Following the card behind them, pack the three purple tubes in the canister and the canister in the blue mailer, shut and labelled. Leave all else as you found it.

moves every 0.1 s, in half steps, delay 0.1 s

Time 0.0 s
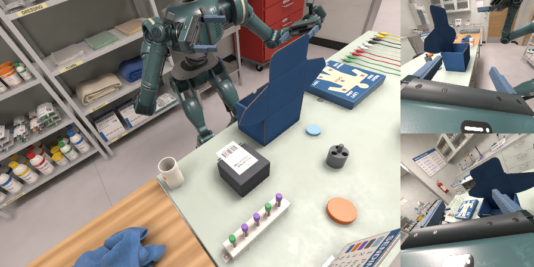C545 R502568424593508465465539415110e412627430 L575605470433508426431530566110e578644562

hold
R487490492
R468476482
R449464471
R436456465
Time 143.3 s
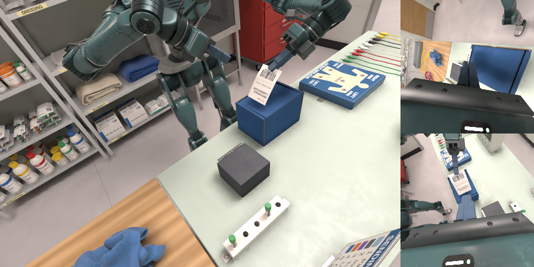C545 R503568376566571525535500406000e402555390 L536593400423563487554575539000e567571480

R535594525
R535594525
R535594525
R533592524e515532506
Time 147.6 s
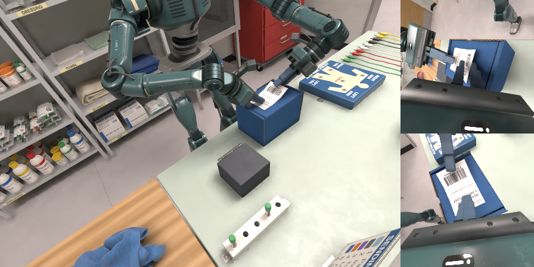C545 R528619394567571523533500405000e417577394 L543613406423563488555574539014e568579486

L540472505500500500540
L554454507500500500540
R500502500 L556442507500500500540
R502492502 L560428508500500500534
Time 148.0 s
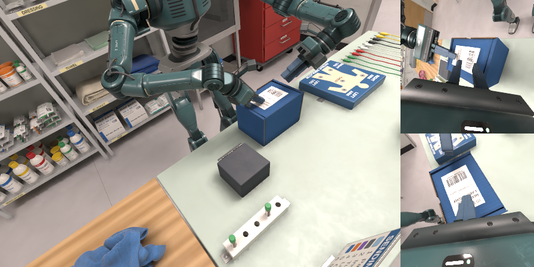C545 R528619394567571523533500405000e417577394 L551606407423563488554575538030e570575485

R507484507500500500500 L561422508
R528484520 L556428507
R545494530 L541444507
R539510525 L524468503
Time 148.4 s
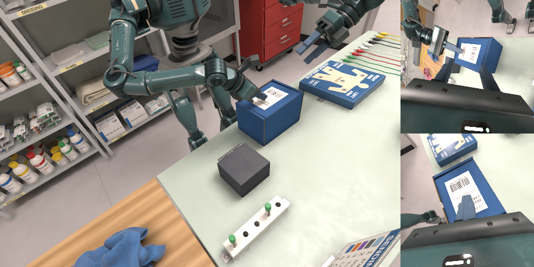C545 R532617397567571523533500406000e419577394 L563591409423563487554575538059e573565483

R519520511
R504516502
hold
hold
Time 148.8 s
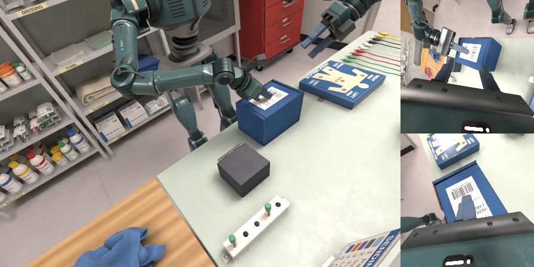C545 R536619399567571523533500405000e424578394 L565588409423563488555575538059e573561482

R500502500
R502492502
R507484507
R528484520
R545494530
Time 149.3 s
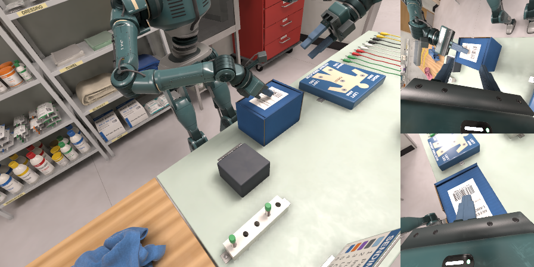C545 R537617400567571523533500405000e425577394 L565588409423563488555575538059e572561482

R539510525
R519520511
R504516502
R500506500
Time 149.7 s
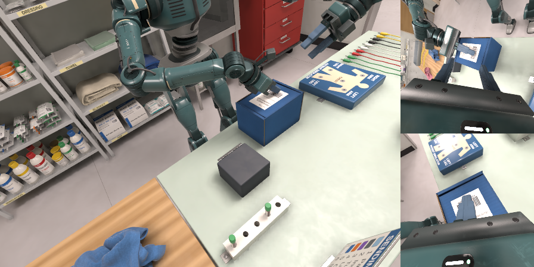C545 R544619405567571523533500405000e432578396 L565588409423563488555575538059e573561482

hold
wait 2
R492478499500500500540
R480454495500500500540
R458440484500500500540
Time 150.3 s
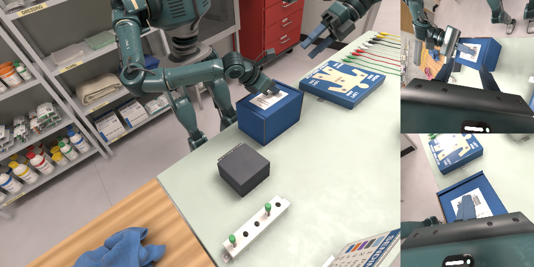C545 R543618405567571523533500405000e431578395 L565588409423563488554575538059e573561482

R434440477500500500540
R419440471500500500540
R415440471500500500533
R425448474
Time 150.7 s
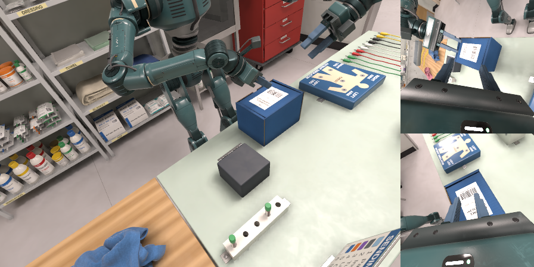C545 R528603399567571522532499405041e414570391 L565588409423563488554575538059e572561482

R440458480
R465476489
hold
hold
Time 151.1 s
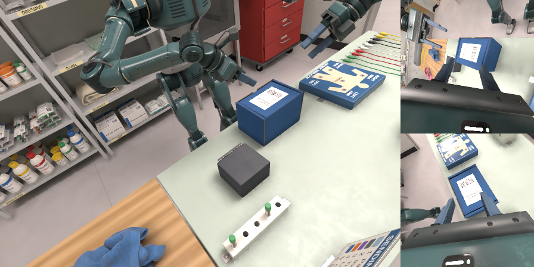C545 R517596396567571522532499405060e407567392 L565588409423563488554575538059e572561482

hold
hold
hold
hold
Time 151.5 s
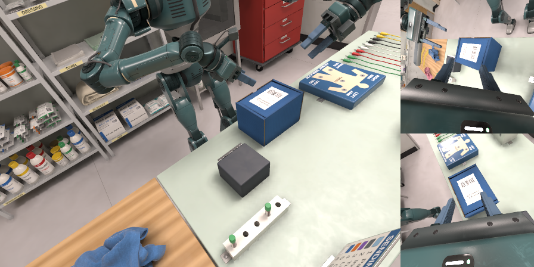C545 R517596396567571523532500405060e407567392 L565588409423563488554575538059e573561482

hold
hold
hold
hold
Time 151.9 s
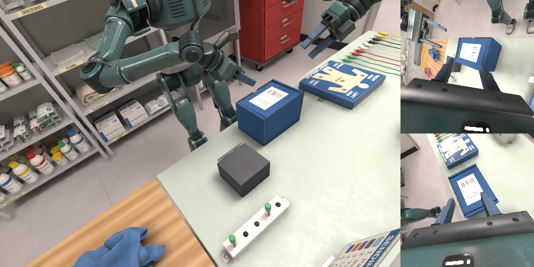C545 R517596396567571523532500405060e407567392 L565588409423563488554575538059e573561482

done
